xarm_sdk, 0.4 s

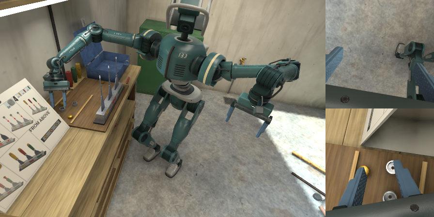R 604 -334 851, 34 45 -82, 78 -62 -1, 44. L 310 471 1044, 0 0 -100, 0 -100 0, 110. Base. Camera 937 474 1481, -68 -40 -61, -59 80 13
right.set_servo_cartesian([603.7, -334.0, 851.4, -179.3, -34.4, 51.3])
right.set_gripper_position(336)
left.set_servo_cartesian([310.0, 470.7, 1043.8, 180.0, 0.0, 0.0])
left.set_gripper_position(850)
base.move(0.0, 0.0, 0.0)

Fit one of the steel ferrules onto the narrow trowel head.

right.set_servo_cartesian([621.8, -340.5, 824.7, -179.6, -29.8, 45.3])
left.set_servo_cartesian([310.1, 470.7, 1043.5, 180.0, 0.0, -0.1])
base.move(-0.1, 0.0, 0.0)
